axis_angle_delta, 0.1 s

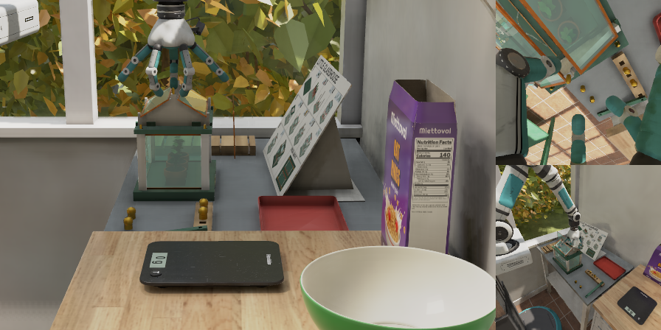R 509 37 253, 0 0 -100, 10 -99 0, 70, tips 0 -43 146, 113 -36 129, 25 35 146, -25 35 146, -113 -36 129. Base. Camera 809 -1714 594, -7 96 -28, 100 8 1

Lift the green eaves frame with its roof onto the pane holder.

position: 0.0 0.0 -0.4; thumb: 0.0 0.0 0.0; index: 0.0 0.0 0.0; middle: 0.0 0.0 0.0; ring: 0.0 0.0 0.0; little: 0.0 0.0 0.0
base: 0.0 0.0 0.0
